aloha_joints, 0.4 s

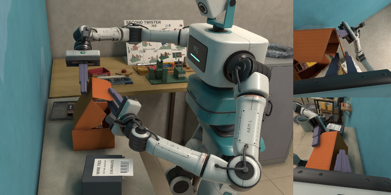R joints 87 26 -79 68 -56 65 -55, 573 26 185, 0 79 -62, 100 0 0, 0. L joints 23 46 -35 106 -35 38 -22, 478 51 175, 27 -95 14, -42 1 91, 22. Torso joints 340. Base. Camera 532 988 610, -18 -89 -43, -98 18 4
[0.408, 0.806, -0.602, 1.843, -0.619, 0.670, -0.387, 0.17, 1.522, 0.452, -1.375, 1.187, -0.969, 1.130, -0.959, 0.00, 0.340, 0.000, 0.000, 0.000]

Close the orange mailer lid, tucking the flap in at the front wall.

[0.573, 0.943, -0.799, 1.896, -0.694, 0.547, -0.040, 0.17, 1.520, 0.440, -1.374, 1.176, -0.968, 1.134, -0.968, 0.00, 0.340, 0.000, 0.000, 0.000]
